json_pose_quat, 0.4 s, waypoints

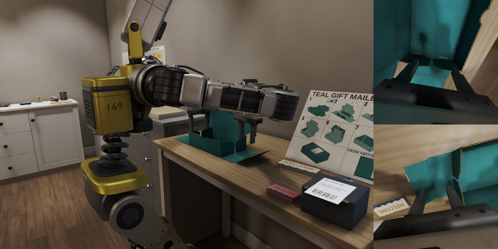R 448 -100 87, 0 5 -100, -3 100 5, 49. L 425 199 80, -1 -1 -100, -100 1 1, 82. Base. Camera -278 -805 386, 52 82 -23, 84 -54 -4
{"right": {"position": [0.448, -0.100, 0.087], "rotation": [0.001, -0.014, 1.000, 0.023], "gripper": 0.049}, "left": {"position": [0.425, 0.199, 0.080], "rotation": [0.005, 0.705, -0.709, -0.001], "gripper": 0.082}, "base": [0.000, 0.000, 0.000]}

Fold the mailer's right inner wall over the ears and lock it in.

{"right": {"position": [0.460, -0.180, 0.084], "rotation": [0.001, -0.002, 1.000, 0.028], "gripper": 0.016}, "left": {"position": [0.424, 0.201, 0.065], "rotation": [0.002, 0.706, -0.708, -0.001]}, "base": [0.000, 0.000, -0.001]}
